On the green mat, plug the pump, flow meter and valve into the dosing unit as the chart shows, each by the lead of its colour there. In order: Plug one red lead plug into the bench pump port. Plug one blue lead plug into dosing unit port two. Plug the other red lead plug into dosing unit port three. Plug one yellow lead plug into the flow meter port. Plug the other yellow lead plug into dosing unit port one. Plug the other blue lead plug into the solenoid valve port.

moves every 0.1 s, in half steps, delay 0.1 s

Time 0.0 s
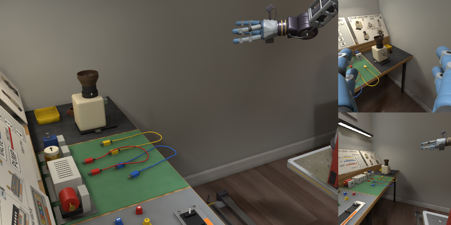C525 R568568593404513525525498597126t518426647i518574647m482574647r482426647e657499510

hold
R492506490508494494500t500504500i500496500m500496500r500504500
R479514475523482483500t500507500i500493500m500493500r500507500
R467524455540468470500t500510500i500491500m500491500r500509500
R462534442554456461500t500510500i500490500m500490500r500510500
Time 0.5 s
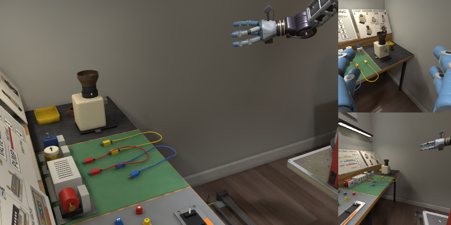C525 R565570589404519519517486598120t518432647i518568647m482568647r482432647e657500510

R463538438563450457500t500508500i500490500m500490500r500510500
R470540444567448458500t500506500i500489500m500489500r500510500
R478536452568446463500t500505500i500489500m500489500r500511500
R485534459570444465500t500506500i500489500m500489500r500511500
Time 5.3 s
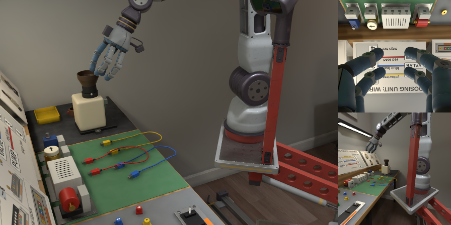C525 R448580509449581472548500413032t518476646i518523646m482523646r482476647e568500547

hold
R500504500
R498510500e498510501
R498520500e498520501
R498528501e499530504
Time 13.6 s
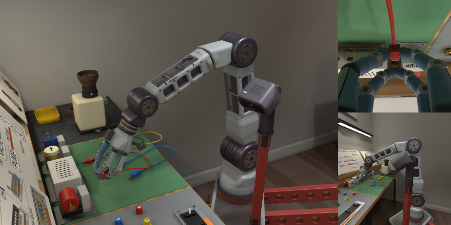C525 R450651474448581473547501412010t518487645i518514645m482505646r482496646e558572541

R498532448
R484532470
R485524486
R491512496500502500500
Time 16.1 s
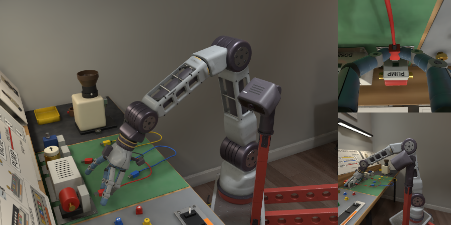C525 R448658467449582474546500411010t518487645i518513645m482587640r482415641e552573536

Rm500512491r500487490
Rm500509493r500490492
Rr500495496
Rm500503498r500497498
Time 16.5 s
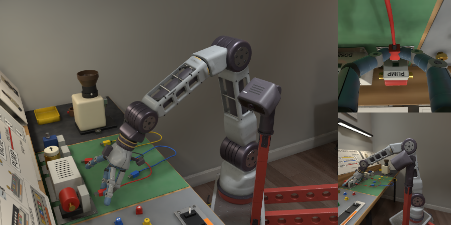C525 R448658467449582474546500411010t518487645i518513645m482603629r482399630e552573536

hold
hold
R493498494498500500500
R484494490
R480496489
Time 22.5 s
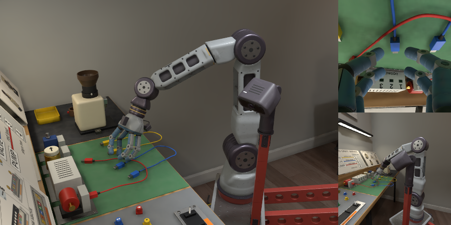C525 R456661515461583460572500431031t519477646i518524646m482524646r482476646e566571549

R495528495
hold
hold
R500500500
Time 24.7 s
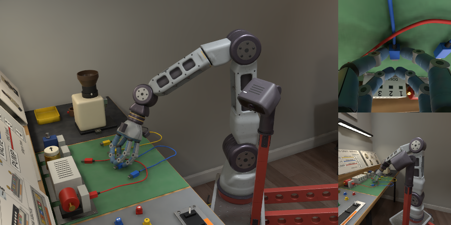C525 R455664514461583460572500431017t519484647i518517646m482507647r482493647e564571549

Rt500501500i500499500m500498500r500502500
Rt500503499i500495499m500493497r500508497
Rt500515493i500478490m500476487r500524486
Rt500527485i500463477m500462472r500538472
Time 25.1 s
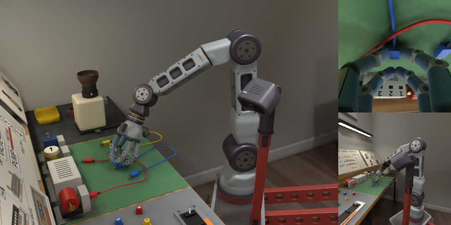C525 R455664514461583460572500431012t519486646i518514646m482506647r482495647e564571549

Rt500530482i500460473m500459467r500541467
R499500498
R488498489t499528483m500460468
R478496478
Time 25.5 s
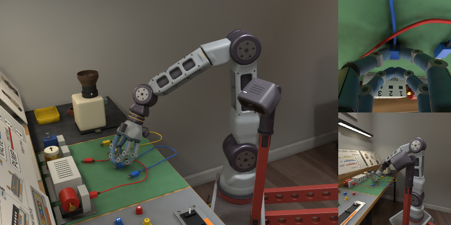C525 R454664514461583460572500431010t519488645i518514645m482505646r482496646e563571549

R468496470
R464496463
R460496462
R460490462
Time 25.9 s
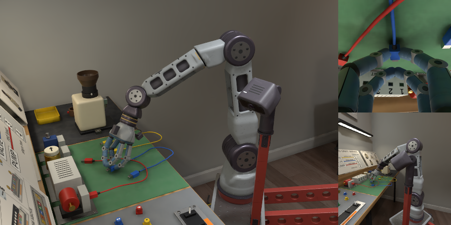C525 R447663507461583460572500431010t518488645i518514645m482505646r482496646e556571547

R470468472500504500500
R482446481500510500500
R489448485500520502500
R489466479500528500500
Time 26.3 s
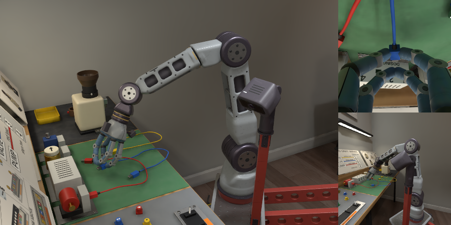C525 R442655502458583463567500426010t518488645i518514645m482505646r482496646e555572546

R486480474500532500500
R482488473500534500500
R478502472498526501500
R471514473498518501500
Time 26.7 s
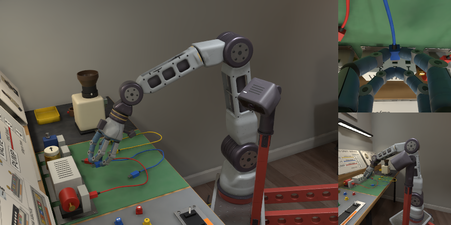C525 R439652497452583472551500414010t518488645i518514645m482505646r482496646e555572545

R472524479
R477526486500504500500
R487518495
hold
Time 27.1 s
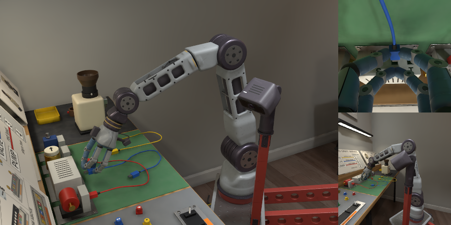C525 R434657494450583474546500411010t518488645i518514645m482505646r482496646e549573541

R500500500
Rt501527484i499460473
Rm500477485r500524484
R500500500m500508499r500492499
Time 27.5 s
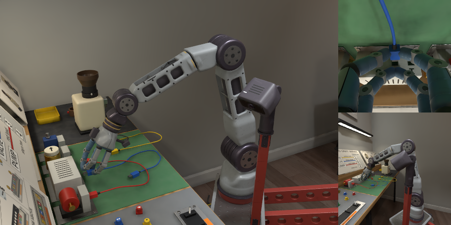C525 R434657494450583474546500411010t518488645i518514645m482505646r482496646e549573541

Rm500514504r500486503
Rm500518505r500482505
Rm500518504r500482504
Rm500519503r500481503
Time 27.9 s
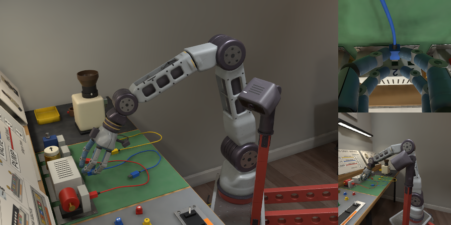C525 R434657494450583474546500411010t519488645i518514645m482522650r482478650e549573541

Rm500519502r500481502
Rm500519501r500481501
Rm500519499r500481499
Ri501460473m500519498r500481498
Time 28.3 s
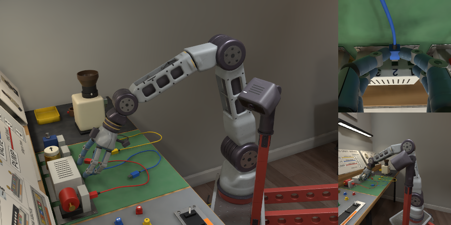C525 R434657494450583474546500411010t519488645i518514645m482542652r482458651e549573541

Ri501460473m500519497r500481497
Ri501460473m500519496r500481496
hold
Rm500508498r500491498
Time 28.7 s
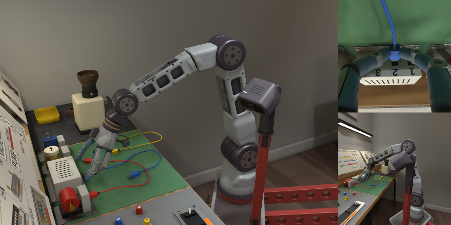C525 R434657494450583474546500411010t519488645i518514645m482567648r482433648e549573541

Rm500513495r500489496
Rm500518492r500482492
Rm500518491r500482491
Rm500517490r500483490
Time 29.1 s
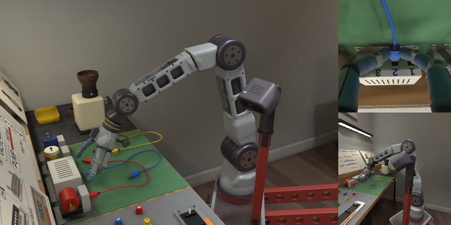C525 R434657494450583474546500411010t519488645i518514645m482585641r482416641e549573541

Rm500513491r500487492
Rm500510493
Rm500507496r500494497
Rm500504497r500495497
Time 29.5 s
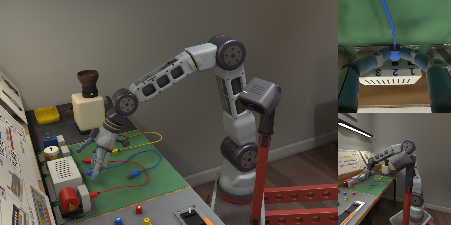C525 R434657494450583474546500411010t519488645i518514645m482598632r482404633e549573541

hold
hold
R491500496500498500500
R483498492500496500500
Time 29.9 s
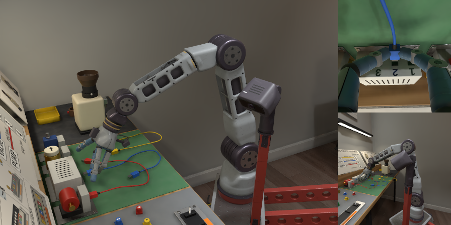C525 R434657494450583474546500411010t519487645i518514645m482597634r482400631e549573541

R481498492
R483498492
R485500492
R485502492
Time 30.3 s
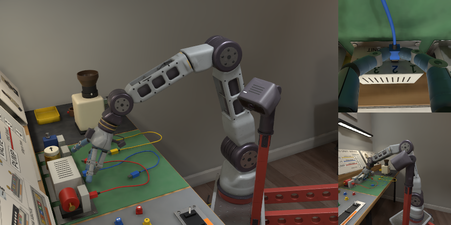C525 R430657492451583473547500412010t519487645i518514645m482597634r482400631e545574540

R485502492
R483504492
R481502492
R479504491500500502500
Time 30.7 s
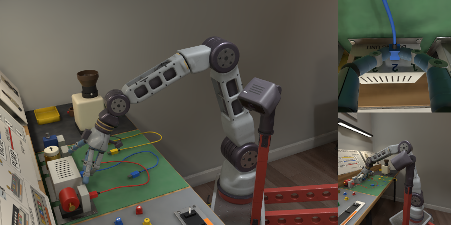C525 R428657491451583474547500412010t520488645i518513645m482597634r482400631e542575539

R483504492
hold
R489504495
hold
R491504496
R496502499
R500500500
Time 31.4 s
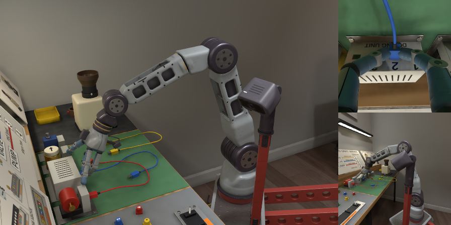C525 R427657490451583474548500412010t520488645i518513645m482597634r482400631e542575539

R502500500
R500500500
hold
hold
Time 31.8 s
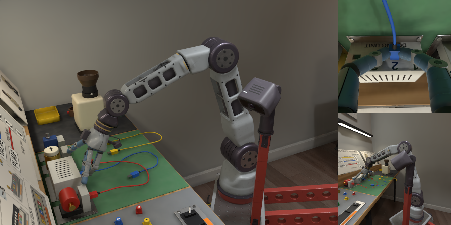C525 R427657490450583473547500412010t519487645i518513645m482597634r482400631e542575539

Rt500492499i500498497m500506494r500497497
Rt500484499i500507498
Rt500485498
Rt500490500i500509499m500506495
Rt500501502i500508502m500506495
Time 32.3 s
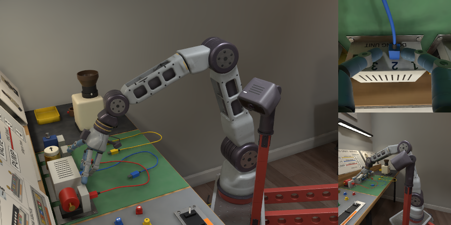C525 R427657490450583473547500412032t519472644i518520643m482599632r482397628e542575539

Rt499505502i500504503m500506494
Rt499506502i500501503m500502498
Rt499504500
Rt500503500
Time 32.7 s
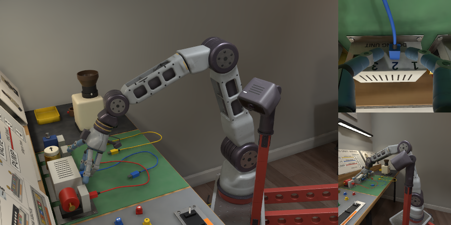C525 R427657490450583473547500412030t518478646i518524646m482604628r482397628e542575539

Rt500502499i500499501
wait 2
R503478503t500467501i500501500m500467518r500533519
R507458506t500470502i500501500m500464519r500536519
R507454516500510500500t500482500m500467513r500533514
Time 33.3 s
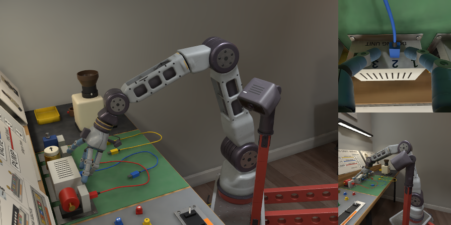C525 R428653491450583473547500412053t518455647i518524647m482579643r482420643e544574540

R504470526500518500500t500498499m500481503r500520504
R502486533500524502500m500487501r500513501
R503496538500526502500t500501500m500489500r500511500
R502502537500528500500t500504500m500489500r500511500
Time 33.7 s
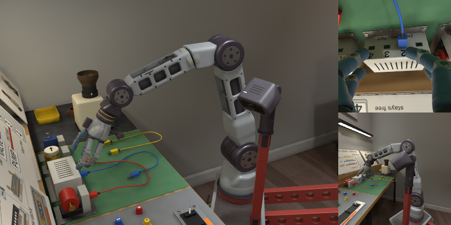C525 R428649497446582481534500406055t518453647i518524647m482558647r482442647e548573541

R502502537500528500500t500507500m500489500r500511500
R502502537502528500500t500508500m500489500r500511500
R503500538501528502500t500508500m500489500r500511500
R502502537500528502500t500509500m500489500r500511500
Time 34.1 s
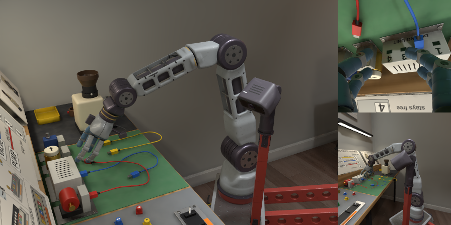C525 R429649505443582492515500401046t518462647i518524647m482544647r482456647e550573542

R501502539500530500500t500510500m500488500r500511500
R502506537500528500500t500510500m500488500r500512500
R502508535502526500500t500505500m500488500r500512500
R502514535502526500500i500499500m500498500r500503500
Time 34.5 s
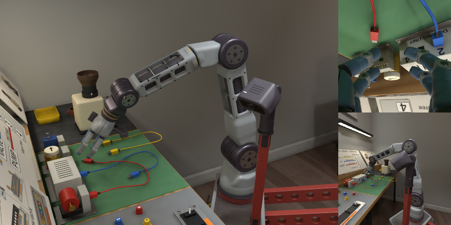C525 R429650512442582501497500400036t518473647i518524647m482532647r482468647e551573542

R502516535500526500500t500509497i500488496m500489497r500511497
R502516533500524502500t500502500i500500499m500498500r500502500
R501514529500520502500t500501500i500501500m500498500r500502500
R500510516500512500500t500498501i500506502m500500501r500500501
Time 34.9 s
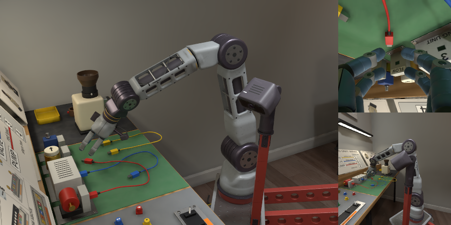C525 R429653520443581512479500402028t518477646i518521645m482525646r482475646e550573542

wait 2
R500500500
R498502501
R491514502
R485526505500502500500
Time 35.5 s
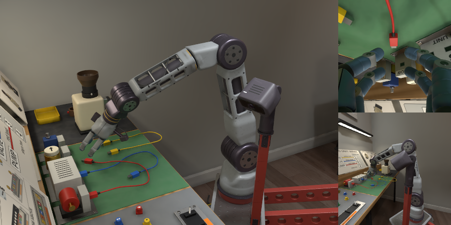C525 R429654521443581513477500403031t518476646i518524647m482524646r482476647e549573542

R478538507
R478540507
R485536505
R496526501
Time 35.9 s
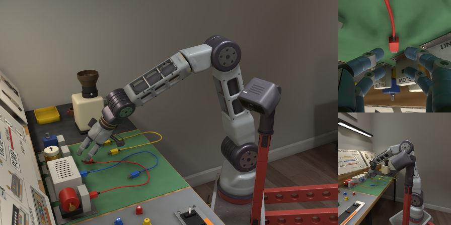C525 R425661522444581514476500403031t518476646i518524647m482524646r482476647e544574541

R500514500
hold
R500500500
hold
Rt500501500i500498500m500499500r500502500
Rt500504500i500495500m500495500r500505500
Ri500495500r500505500
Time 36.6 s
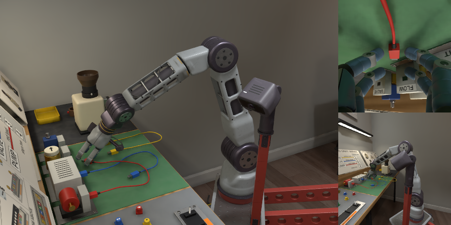C525 R425664523444581514476500403031t518477646i518523647m482524646r482476647e543575541

Rt500504500i500495500m500495500r500505500
Rt500504500i500495500m500495500r500505500
Rt500504500i500495500m500495500r500505500
Rt500504500i500495500m500495500r500505500
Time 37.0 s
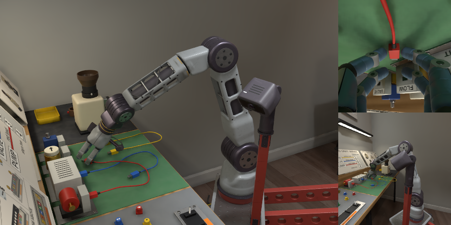C525 R425664523444581514476500403018t518483646i518516647m482517646r482483647e543575541

Rt500504500i500495500m500495500r500505500
Rt500499500i500499500m500495500r500505500
Rm500495500r500505500
Ri500500499m500495500r500505500
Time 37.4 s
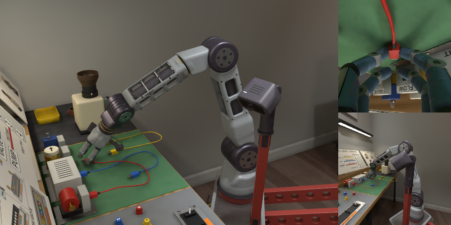C525 R425664522444581514476500403015t518483647i518515647m482511647r482489647e543575541

Rm500495500r500505500
Rm500495500r500505500
Rt500506498i500490496m500492496r500509496
Rt500519492i500472487m500476486r500525485
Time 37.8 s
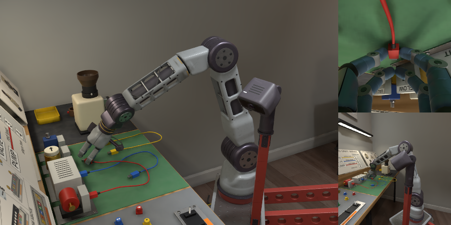C525 R425664523444581514476500403016t518483646i518515647m482507647r482493647e543575541

Rt500529485i500460475m500463473r500537472
R500496500t500531482i500459471m500461469r500539468
R502478500500498500500i500459472r500539469
R504456501500494500500
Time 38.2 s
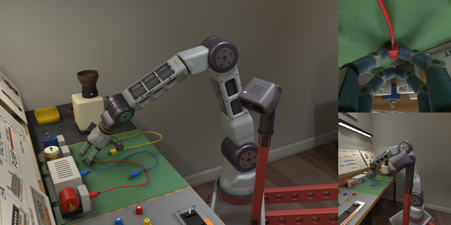C525 R425664523444581514476500403010t518485646i518512645m482505645r482496645e543574541

R511440496500488500500m500462470
R515440489500480500500
R517456481500472500500
R514480477500464500500
